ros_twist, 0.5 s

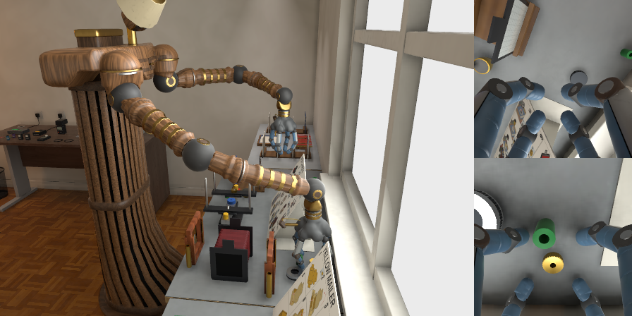R 827 -403 21, 4 0 -100, 71 71 3, 90, tips 0 -56 179, 54 0 178, 0 54 179, -54 0 179. L 697 217 238, 0 -1 -100, 33 95 -1, 38, tips 0 29 179, 29 0 179, 0 -29 179, -29 0 179. Base. Camera 728 -1551 835, -14 93 -34, 99 15 -2

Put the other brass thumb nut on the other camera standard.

right_twist: {linear: {x: 0.001, y: 0.001, z: 0.094}, angular: {x: 0.00, y: 0.00, z: 0.00}}
right_gripper: {position: 0.089}
right_thumb: {thumb_x: 0.000, thumb_y: 0.001, thumb_z: 0.000}
right_index: {index_x: 0.000, index_y: 0.000, index_z: 0.000}
right_middle: {middle_x: 0.000, middle_y: 0.000, middle_z: 0.000}
right_ring: {ring_x: -0.002, ring_y: 0.000, ring_z: 0.000}
left_twist: {linear: {x: 0.000, y: 0.000, z: 0.000}, angular: {x: 0.00, y: 0.00, z: 0.00}}
left_gripper: {position: 0.038}
left_thumb: {thumb_x: 0.000, thumb_y: 0.000, thumb_z: 0.000}
left_index: {index_x: 0.000, index_y: 0.000, index_z: 0.000}
left_middle: {middle_x: 0.000, middle_y: 0.000, middle_z: 0.000}
left_ring: {ring_x: 0.000, ring_y: 0.000, ring_z: 0.000}
cmd_vel: {linear: {x: 0.000, y: 0.000}, angular: {z: 0.000}}
